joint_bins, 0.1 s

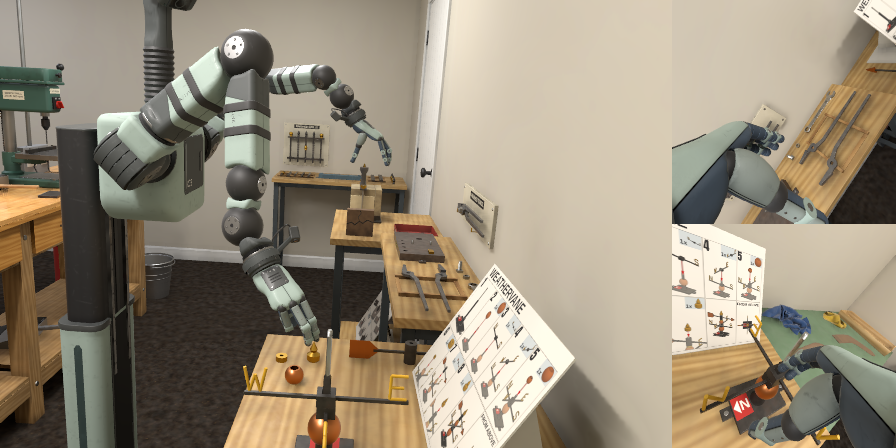R joints 135 3 -26 134 -3 37 50, 426 -377 203, 31 17 -94, 50 -87 1, 60, tips 12 3 105, 20 75 105, 6 75 105, -8 34 55. L joints 150 52 42 94 56 -17 -58, 542 333 413, -1 0 -100, -98 17 1, 81, tips 13 10 103, 18 -89 104, 3 -89 105, -11 -90 102. Torso joints 823. Base. Camera 496 -1206 582, -3 97 -23, 100 4 5

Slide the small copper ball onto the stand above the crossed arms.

128 136 128 130 115 134 101 190 128 128 128 128 128 128 128 128 128 128 128 128 128 128 128 128 128 128 128 255 128 128 128 128 128 128 128 128 128 128 128 128 128 128 128 128
